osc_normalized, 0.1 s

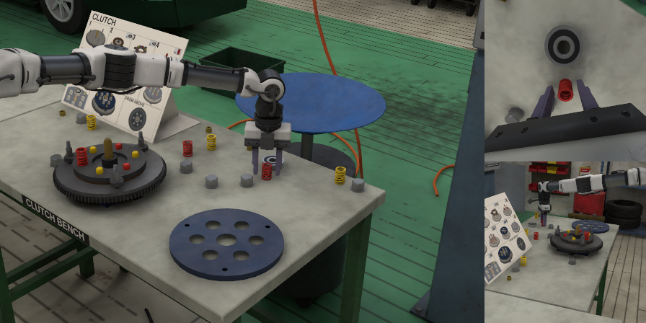R 907 -22 25, 0 0 -100, 77 -63 0, 44. Base. Camera 35 -1144 820, 51 72 -48, 82 -57 1

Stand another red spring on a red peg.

[0.000, 0.000, 0.000, 0.000, 0.000, 0.000, 0.71, 0.000, 0.000, 0.000]
